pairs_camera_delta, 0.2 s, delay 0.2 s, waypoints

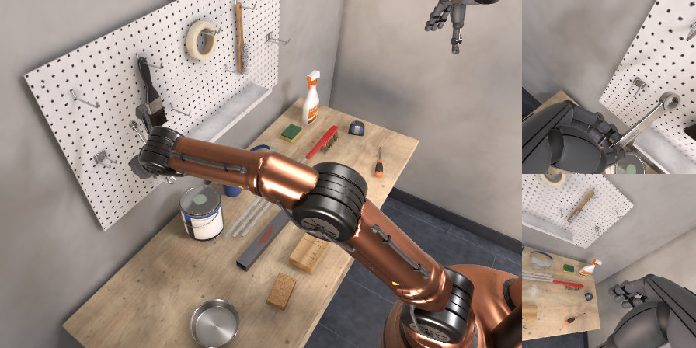R 365 -276 765, 1 69 72, -19 -71 68, 81, tips 13 -10 103, 18 89 104, 3 90 105, -11 90 102. L -246 -48 867, 8 -31 95, 79 -56 -25, 0, tips 11 -35 104, 19 -47 104, 4 -47 105, -8 -37 47. Camera 1190, -1 -69 -72

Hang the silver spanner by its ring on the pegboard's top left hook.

R: position x=+0 y=+0 z=+0 | L: position x=-14 y=-39 z=-14 rotation rx=+11.2 ry=-1.8 rz=-6.6 thumb thumb_x=+0 thumb_y=-14 thumb_z=-6 index index_x=-1 index_y=+7 index_z=-3 middle middle_x=+0 middle_y=+8 middle_z=-4 ring ring_x=+0 ring_y=+0 ring_z=+0
